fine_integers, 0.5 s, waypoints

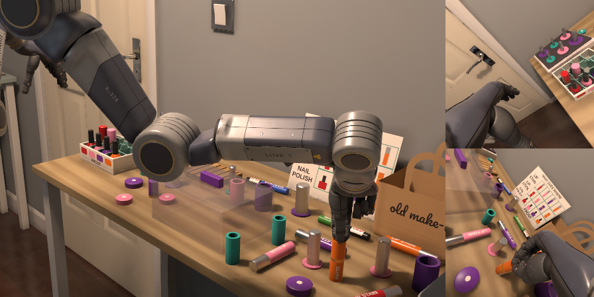R 405 -586 94, 2 -1 -100, 86 51 1, 0, tips 15 38 124, 22 48 123, 6 47 124, -10 40 62, -21 40 56. L 380 381 191, 0 0 -100, -100 0 0, 96, tips 15 12 123, 21 -106 124, 4 -106 125, -13 -107 122, -28 -104 102. Base. Camera -341 -1016 539, 68 65 -33, 70 -72 2
40480,-58552,9375,15463,27043,-19,0,1452,3815,12432,2236,4786,12334,567,4650,12387,-1013,4034,6196,-2100,4008,5565,38036,38061,19103,22200,-22202,19,9600,1505,1198,12309,2111,-10565,12424,401,-10619,12530,-1255,-10690,12154,-2815,-10436,10223,0,0,0

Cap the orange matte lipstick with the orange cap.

40391,-58566,9838,15517,27208,3,49,1570,4466,12242,2348,5240,12534,592,4939,12452,-1023,4043,6165,-2098,4054,5415,38260,37683,19225,22219,-22211,-38,9600,1502,1198,12309,2111,-10565,12424,401,-10619,12530,-1256,-10690,12154,-2816,-10436,10223,-41,-6,3
